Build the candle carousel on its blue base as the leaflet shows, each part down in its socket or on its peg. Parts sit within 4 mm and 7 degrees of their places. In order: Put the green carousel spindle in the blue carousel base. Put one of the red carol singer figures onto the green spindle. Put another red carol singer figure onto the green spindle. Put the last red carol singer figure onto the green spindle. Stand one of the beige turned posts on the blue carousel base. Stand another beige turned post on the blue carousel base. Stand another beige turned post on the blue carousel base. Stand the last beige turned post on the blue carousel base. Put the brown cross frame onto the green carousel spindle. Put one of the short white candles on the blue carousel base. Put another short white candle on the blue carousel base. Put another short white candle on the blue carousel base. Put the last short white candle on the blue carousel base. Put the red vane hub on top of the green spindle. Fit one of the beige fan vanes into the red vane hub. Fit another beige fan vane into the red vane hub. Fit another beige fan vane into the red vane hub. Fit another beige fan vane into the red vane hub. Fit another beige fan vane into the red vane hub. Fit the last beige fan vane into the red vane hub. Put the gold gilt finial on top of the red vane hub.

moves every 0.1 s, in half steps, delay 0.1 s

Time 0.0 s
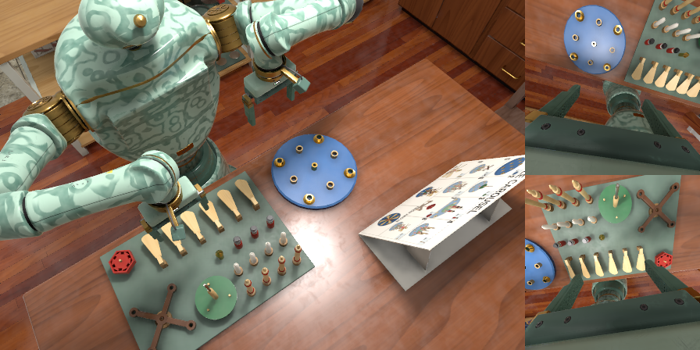C561 R447690325499600500421499439110e378634305 L500676392499600501421500439110e544643443

hold
R499494502 L499494502
R499482502e498486503 L499482502e495478509
R498468503498500499500e497470510 L498468503498500499500e489458514
R497454505e496462511 L495456504e486448515
R496450502e495460513 L498450503e487448511
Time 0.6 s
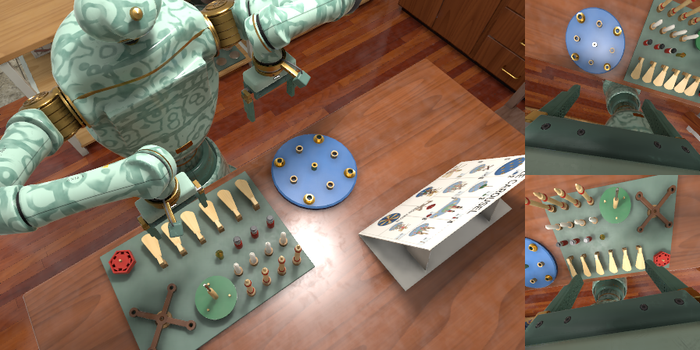C561 R447684326500600499421499439110e377628307 L499670392500600500421500439110e542635446

R498456499e496460511 L500456500e489452510
R500462500e497460512 L500460500e489454510
R500464500e498464511 L499464502e490458508
R499464502e497464510 L499464502e490458508
R500462500e497462510 L500462500e490456508
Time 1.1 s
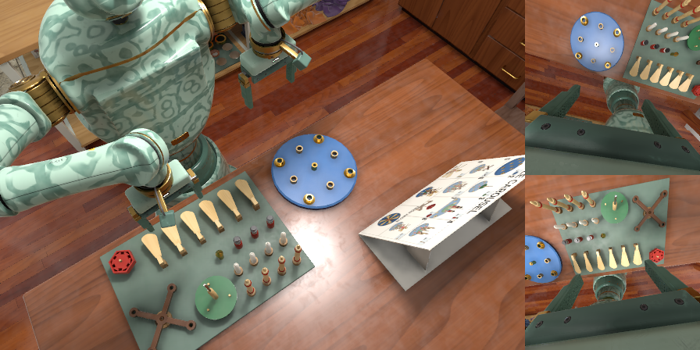C561 R447673325500600500421499439110e376618310 L499659392499600500421500439110e539623449

R500458500e498458511 L500458500e490452508
R499458502e498456511 L500458500e490452508
R500456500e497454512 L500456500e489450507
R500460500e498460511 L500460500e491454507
R500464500e499462509 L500464500e492456505
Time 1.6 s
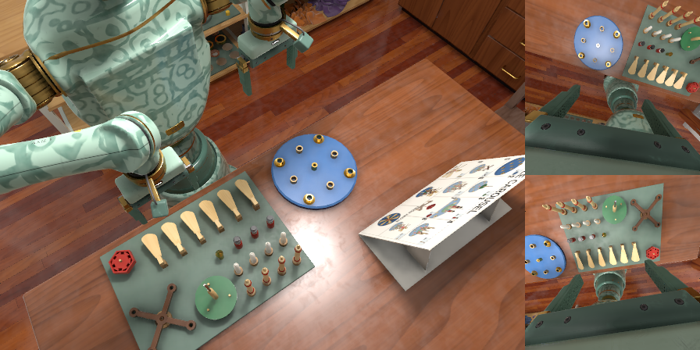C561 R447662325500600500421499439110e376606313 L500648392499600500421499439110e537610451

R500472500e500464507 L501472498e494458506
R498486499e500478504 L500484500e495472504
R501496498500500500500 L500496500500500500500
R501500498
hold
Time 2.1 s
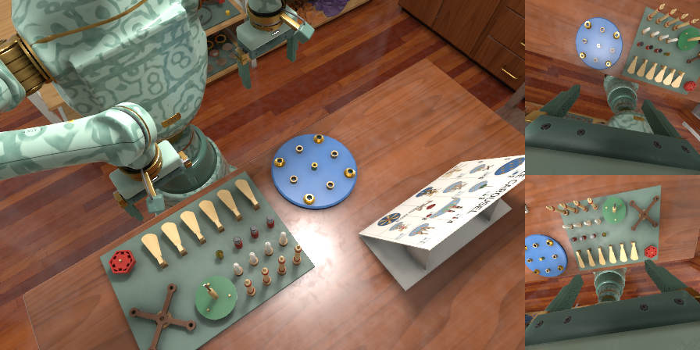C561 R447658325499600500421499439110e376601314 L500644392499600500421500439110e536604452

L499496502
hold
B500503501
B502511505
B504522511
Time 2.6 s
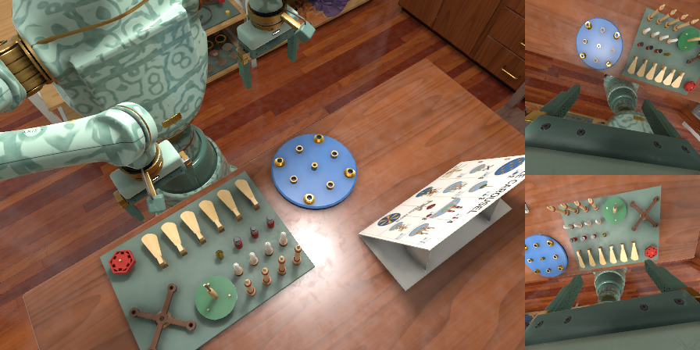C561 R448658325500600500421500439110e377601314 L500644392499600500421500439110e536604452

B505533516
B506542521
B507550525
B507555527
B508557527
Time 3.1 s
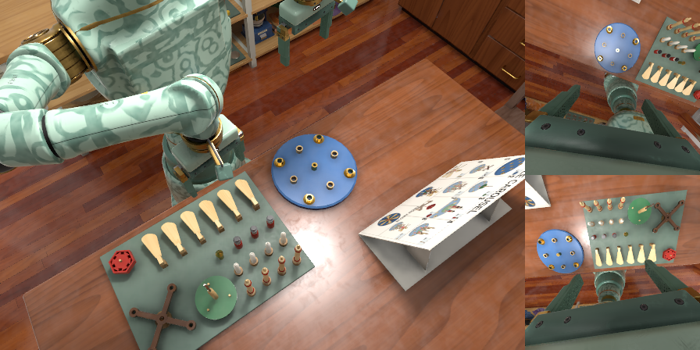C561 R479658342500600500426499432110e409601325 L525644413499600500427500432110e556604476

B508557528
B507554527
B507548523
B506540519
B504530515
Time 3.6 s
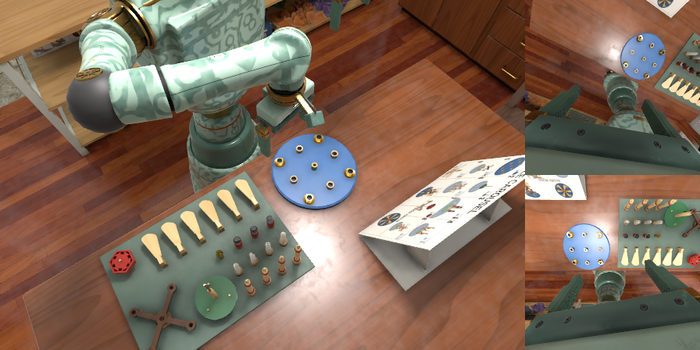C561 R511658363499600499433499426110e442601340 L551644439499600500433499426110e575604503

B503519510
hold
hold
hold
hold
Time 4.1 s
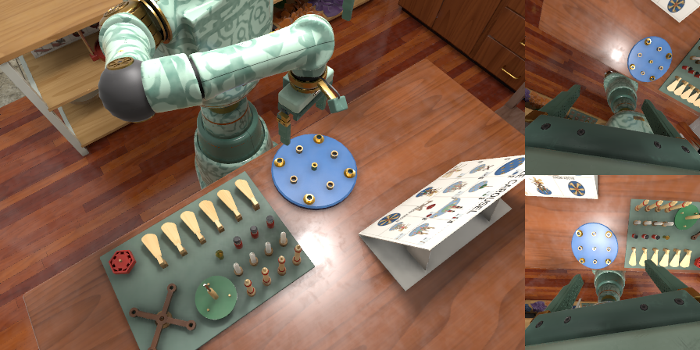C561 R516658367499600500434499425110e448601343 L554644443499600500434499425110e578604509

hold
hold
L498500499500498500500
L498502496499492502500
L500504496500486504500
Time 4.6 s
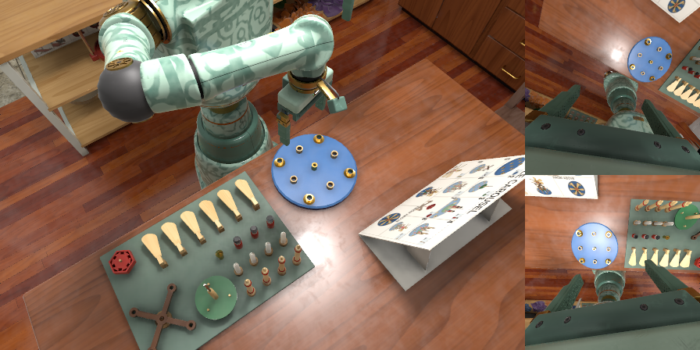C561 R516658367500600500434499425110e448601343 L554644443499600500436499423110e578604509

L501506494498478508500
L501510491497472510500
L500512488497464512500
L501514487499458513500
L504518486500450516500
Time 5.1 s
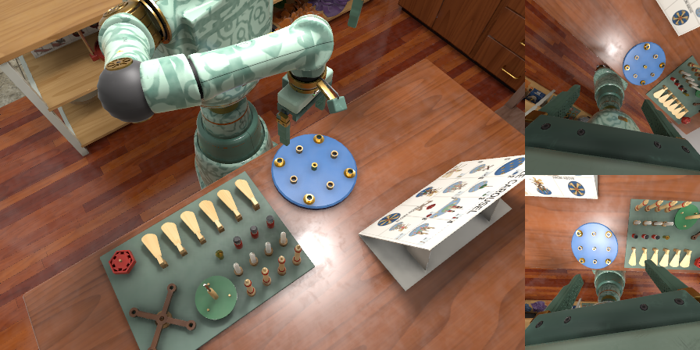C561 R516658367500600500434499425110e448601343 L555647440490599497462493408110e580609508

L505522484502444520500
L506524482503438523500
L507526481506432525500
L508528482510426527500
L508530482513422529500
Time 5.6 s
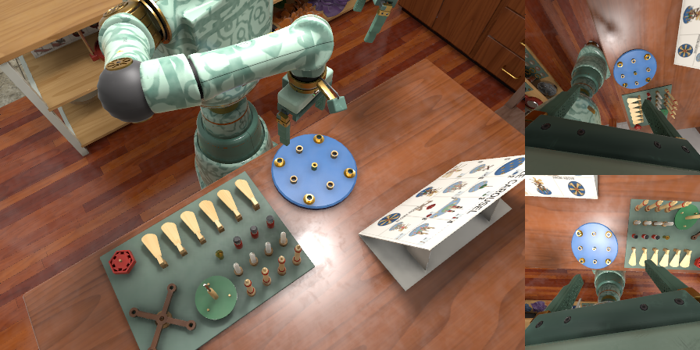C561 R516658367500600500434499425110e448601343 L556653436474596492515496401110e581617508

L510532483517418531500e505552503
L514536485520416533500
L516540484524414535500
L517540487527412537500
L518544490531410537500e497550512
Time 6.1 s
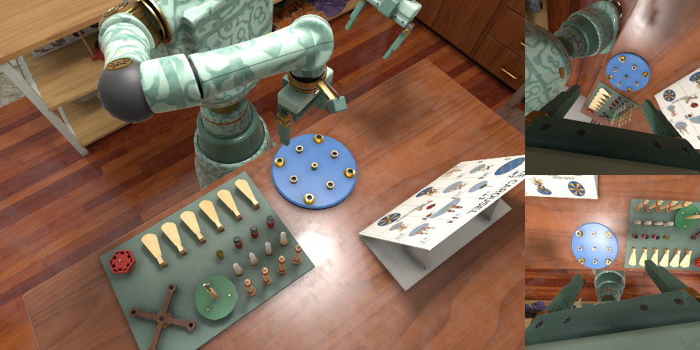C561 R516658367500600500434499425110e448601343 L560663431456588482578527443110e582630510

L519544491535410539500e495552516
L522548494537410543500e493550517
L524550498540414542500e491546520
L525552501542416543500e490544517
L524552503543418544500e488542521
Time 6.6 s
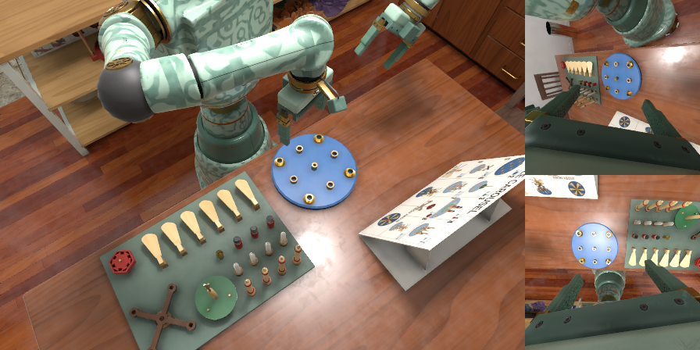C561 R516658367500600500434499425110e448601343 L567678429443576468567565536110e580645515

L525552505543420544500e487538522
L524552510544424543500e487534522
L522552513543428542500e487532522
L521550515541432541500e487530522
L520548517538438539500e486526520
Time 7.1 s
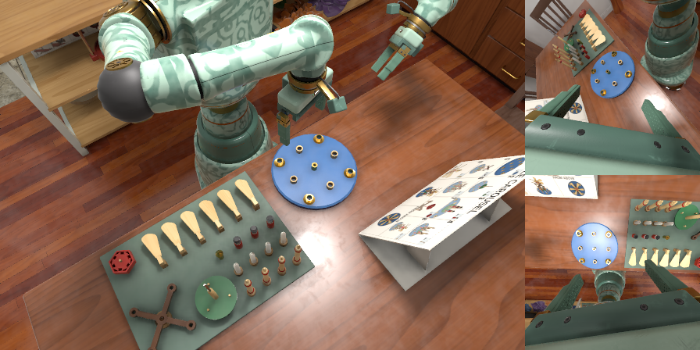C561 R516658367500600500434499425110e448601343 L574692432441568456496552586110e577655521

L520546517536442538500e486522520
L518540517533450534500e488518516
L515538518531456530500e489516514
L513534517526460527500e489514514
L510528515522466522500e490512513
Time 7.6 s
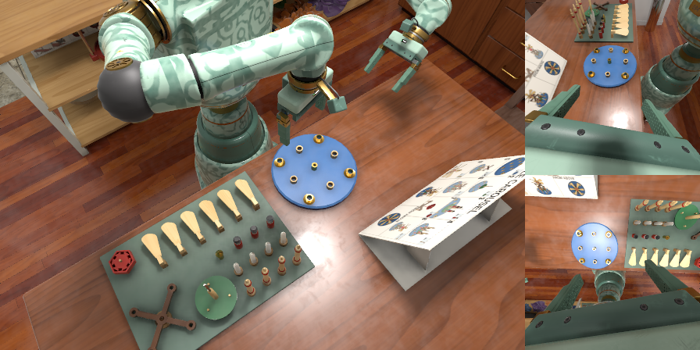C561 R516658367500600500434499425110e448601343 L578703437442564449445516582110e573660525

L509522512518474517500
L506518510513480513500
L503510506508486510500
L501504503504494505500
L501502503502498501500
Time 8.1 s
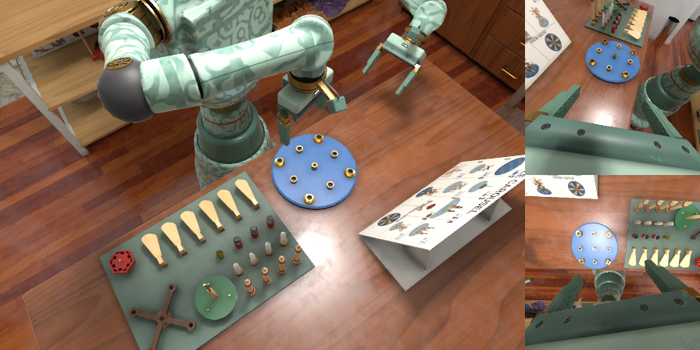C561 R516658367500600500434499425110e448601343 L580707439444563446431500572110e572661527

L499500502
hold
hold
hold
R492498490
R482500480500502500500
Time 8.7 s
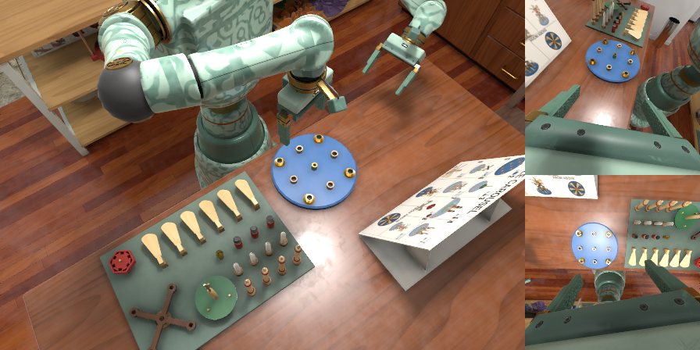C561 R515658366499600500434499425110e447601342 L580707439444564447431500572110e572661527

R469518463498508496500
R456542448492518493500 L498498499
R447560436487532490500
R442568429485544486500
R442572426480548486500
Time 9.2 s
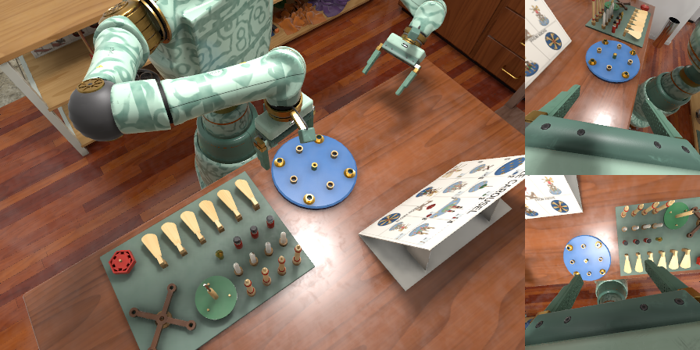C561 R504670352506599491419500442110e431609336 L580707439444564447431500572110e572661527

R440572425478550487500
R440572425476550490500
R438572424476550493460
R437572426475550495460
R435572425474550496460
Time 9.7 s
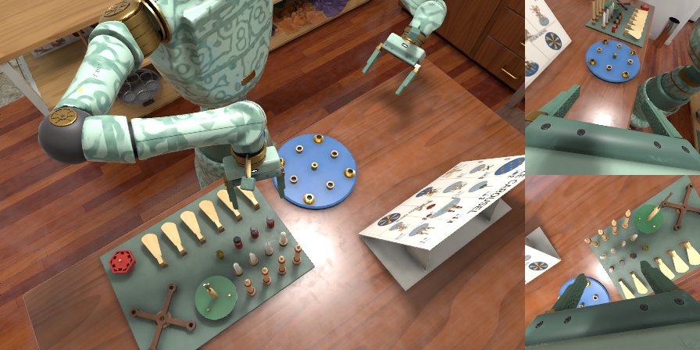C561 R489688333506595469402500480081e418617334 L580707439444564447431500572110e572661527

R434570426472548500482
R433570425473550503500
R433570425475548504500
R436568427476544505500
R446562433484530504500
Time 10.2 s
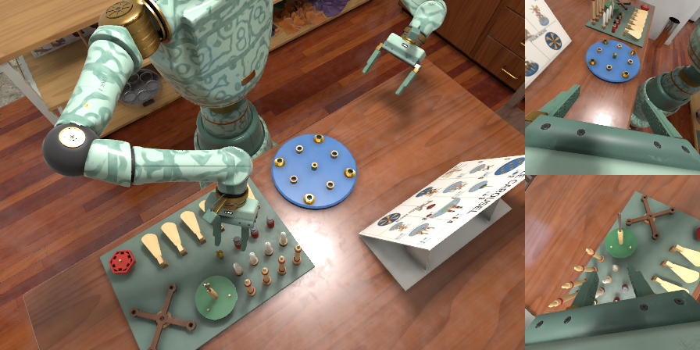C561 R472707313487585450403500525052e415627334 L580707439444564447431500572110e572661527

R459552443491516504500
R472538458
R484524472
R495510485498500499500
hold
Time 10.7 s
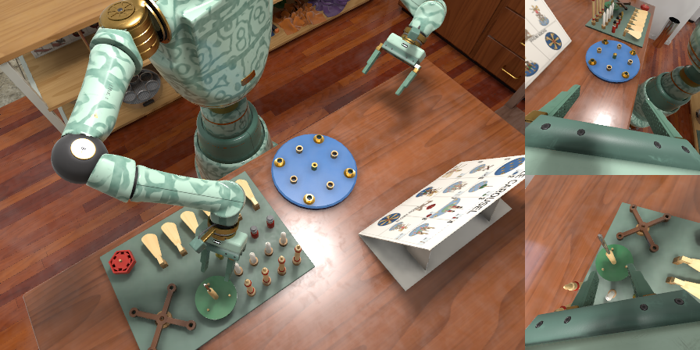C561 R464719301479582447407500536052e415634334 L580707439444564447431500572110e572661527

hold
hold
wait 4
R494510487
R488522474502500501500
R484528468
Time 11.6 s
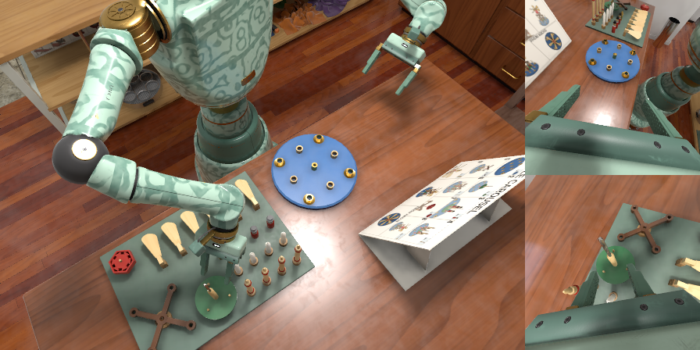C561 R463721298479582447407500536052e415635334 L580707439444564447431500572110e572661527

R485530466
R486528469
R488522474
R492512486
hold
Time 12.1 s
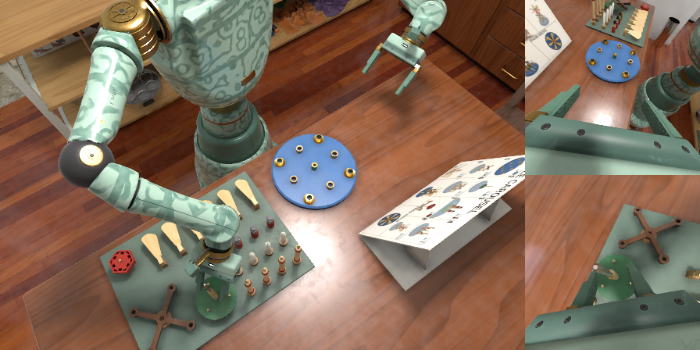C561 R459728291479582447407499536052e415638334 L580707439444564447431500572110e572661527

hold
R502498501501500498460
R500498500500500500460
R500498500500500500460
R500500500500500500487
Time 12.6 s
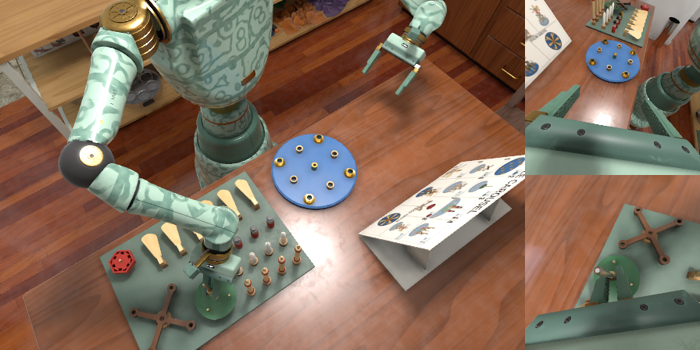C561 R460728291479582447407500536013e415638334 L580707439444564447431500572110e572661527

hold
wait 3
R499490502
R499480502
R500466500
R499452502
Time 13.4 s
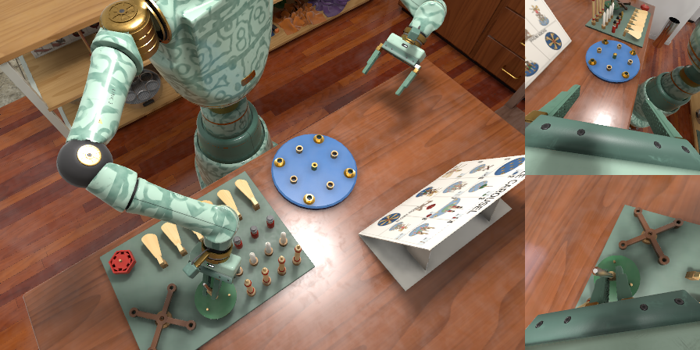C561 R460725291479582447407500536013e414636334 L580707439444564447431500572110e572661527

R501430503
R505412508
R517398522
R529394538
R544408559
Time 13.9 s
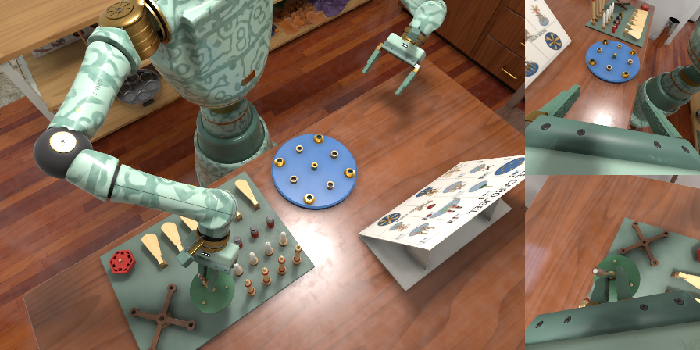C561 R462703294480582447407500536013e408627335 L580707439444564447431500572110e572661527

R558428579
R568456594
R574480602
R575500605
R573514604
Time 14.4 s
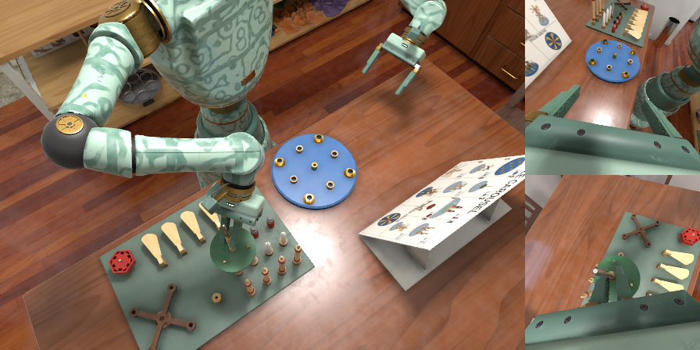C561 R477690314479582447407500536013e421620334 L580707439444564447431500572110e572661527

R573526604
R573532601501500498500
R571534600
R570534602
R570534602e614516551
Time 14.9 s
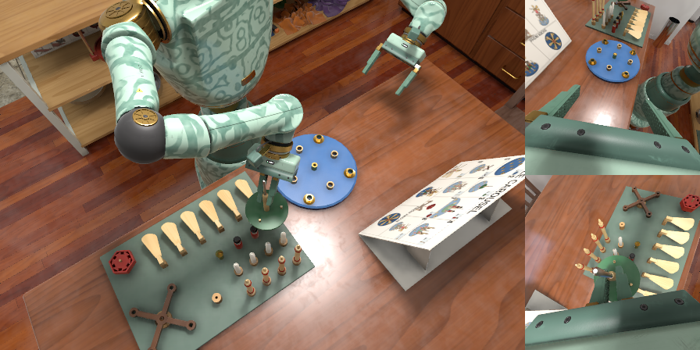C561 R498697344479582447407500537013e456624340 L580707439444564447431500572110e572661527

R570534602
R570532602
R569534599
R569534599
R567534598
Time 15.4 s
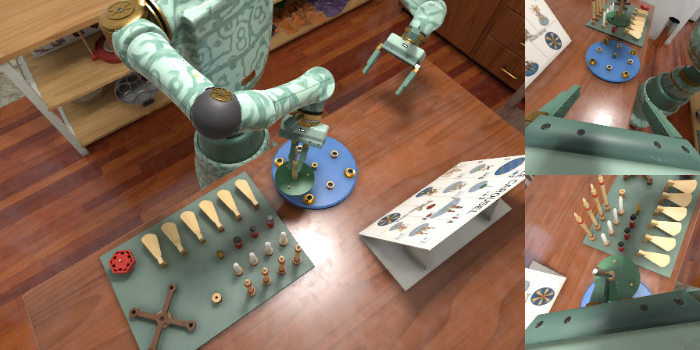C561 R515706368478582447407499537013e478630354 L580707439444564447431500572110e572661527

R558532586e557542576
R546532567
R530530543
R516526524
R507516509
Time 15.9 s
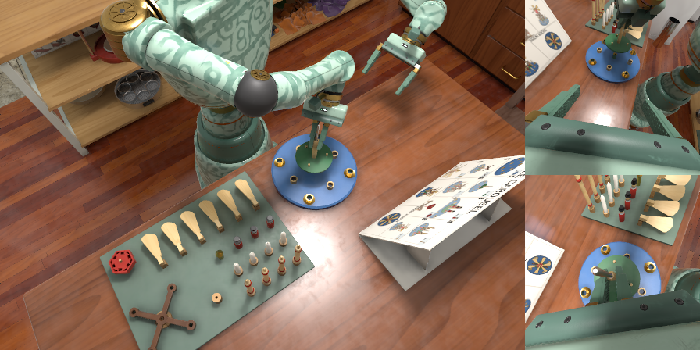C561 R529715389479582447407499537013e493641374 L580707439444564447431500572110e572661527

hold
hold
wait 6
R498500499
R499500495
R500500493499498502500
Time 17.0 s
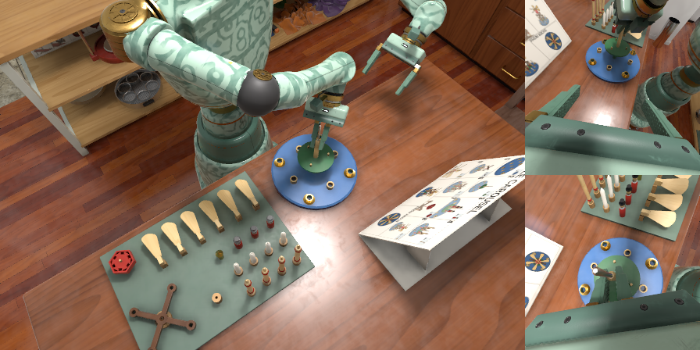C561 R530717389479582447407500536013e493641374 L580707439444564447431500572110e572661527

R500504496
R500508500
R497510501
R497508501
R500508500
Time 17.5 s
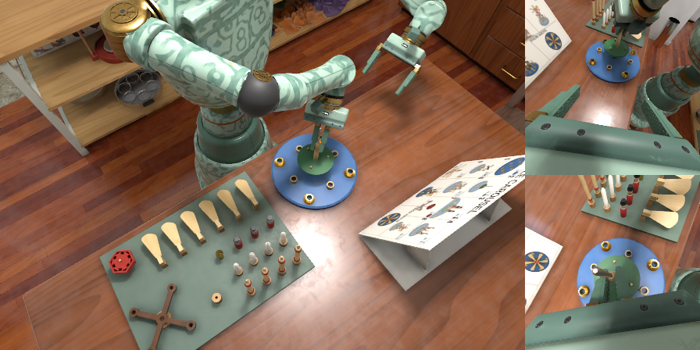C561 R530719388479582446407499536013e493643374 L580707439444564447431500572110e572661527

R500508500
R497510501
R497510501
R500508500500500500500
R500508500
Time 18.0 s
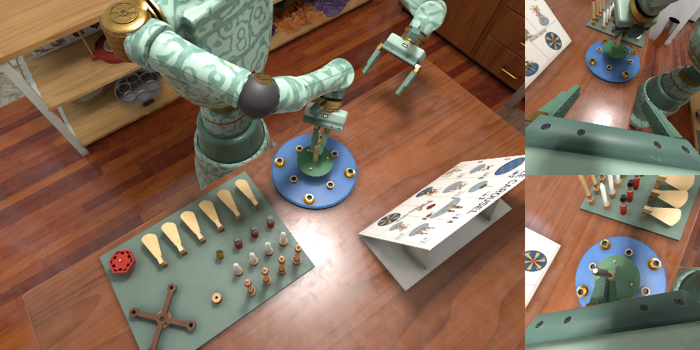C561 R530722388479582447407500536013e493644375 L580707439444564447431500572110e572661527

R497508501
R497508501
R498508499
R500508500
hold
